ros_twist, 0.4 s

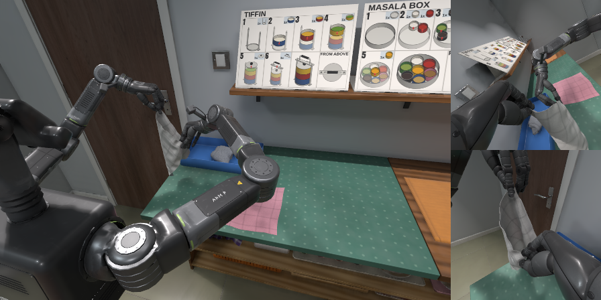R 556 -63 1012, -35 49 -80, 77 64 5, 0, tips 16 41 124, 23 52 126, 5 44 124, -12 47 122, -28 49 109. L 587 30 1144, 10 -34 -93, -27 89 -36, 0, tips 17 -46 123, 26 -50 126, 4 -44 124, -12 -47 122, -27 -49 109. Base. Camera -157 -491 1509, 79 28 -55, 29 -96 -7

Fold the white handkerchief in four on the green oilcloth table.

right_twist: {linear: {x: 0.063, y: -0.072, z: 0.055}, angular: {x: -0.21, y: -0.56, z: 0.11}}
right_gripper: {position: 0.000}
right_thumb: {thumb_x: 0.000, thumb_y: 0.000, thumb_z: 0.000}
right_index: {index_x: 0.000, index_y: 0.000, index_z: 0.000}
right_middle: {middle_x: 0.000, middle_y: 0.000, middle_z: 0.000}
right_ring: {ring_x: 0.000, ring_y: 0.000, ring_z: 0.000}
right_little: {little_x: 0.000, little_y: 0.000, little_z: 0.000}
left_twist: {linear: {x: 0.028, y: 0.055, z: -0.080}, angular: {x: 0.07, y: 0.04, z: 0.47}}
left_gripper: {position: 0.000}
left_thumb: {thumb_x: 0.000, thumb_y: 0.000, thumb_z: 0.000}
left_index: {index_x: 0.000, index_y: 0.000, index_z: 0.000}
left_middle: {middle_x: 0.000, middle_y: 0.000, middle_z: 0.000}
left_ring: {ring_x: 0.000, ring_y: 0.000, ring_z: 0.000}
left_little: {little_x: 0.000, little_y: 0.000, little_z: 0.000}
cmd_vel: {linear: {x: 0.000, y: 0.000}, angular: {z: 0.000}}
